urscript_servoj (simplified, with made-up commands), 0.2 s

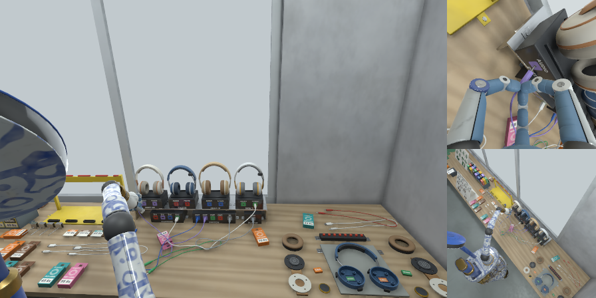R joints -35 44 -2 55 -30 56 116, 699 293 110, 61 -13 -78, 23 -92 32, 2, tips 0 -10 133, 6 4 130, -7 7 132. Torso joints 326. Base. Camera -312 -239 784, 94 8 -33, 7 -100 -4
servoj([-0.6071, 0.7690, -0.0387, 0.9611, -0.5277, 0.9781, 2.0170])
rq_move(251)
set_thumb([0.000, -0.010, 0.133])
set_index([0.006, 0.004, 0.130])
set_middle([-0.007, 0.007, 0.132])
set_torso([0.326])
set_base([0.000, 0.000, 0.0000])

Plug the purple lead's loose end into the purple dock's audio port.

servoj([-0.6024, 0.7747, -0.0409, 0.9603, -0.5288, 0.9696, 2.0161])
rq_move(255)
set_thumb([0.000, -0.008, 0.131])
set_middle([-0.005, 0.003, 0.130])
